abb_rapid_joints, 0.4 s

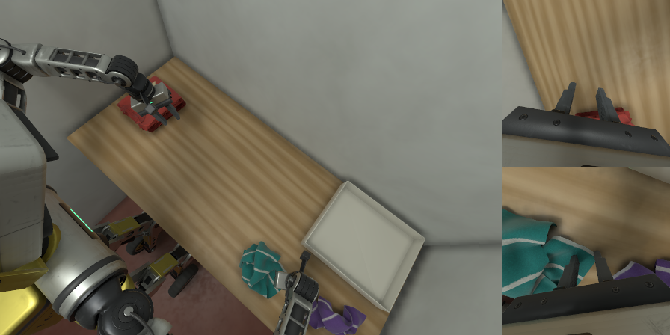R joints 55 91 -78 99 -93 68 -21, 329 -501 793, 0 0 -100, 48 -88 0, 29. L joints 104 50 -98 107 -79 69 -67, 462 144 970, 17 -31 -94, -81 50 -31, 39. Torso joints 363. Base. Camera 281 -298 1653, 31 17 -94, 64 -77 8
T_ROB_R: MoveAbsJ [55.4,91.0,-77.9,98.6,-92.7,67.9,-20.7], vmax, fine, tool0;
T_ROB_R: g_MoveTo 29.0;
T_ROB_L: MoveAbsJ [103.9,49.9,-98.2,107.3,-79.3,69.2,-66.6], vmax, fine, tool0;
T_ROB_L: g_MoveTo 38.9;
Set_torso [362.8];
Set_base [0.0,0.0,0.0];

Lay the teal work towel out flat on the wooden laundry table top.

T_ROB_R: MoveAbsJ [55.1,91.0,-78.1,98.6,-93.0,67.3,-20.5], vmax, fine, tool0;
T_ROB_R: g_MoveTo 27.0;
T_ROB_L: MoveAbsJ [104.0,49.8,-98.2,107.2,-79.2,69.3,-66.6], vmax, fine, tool0;
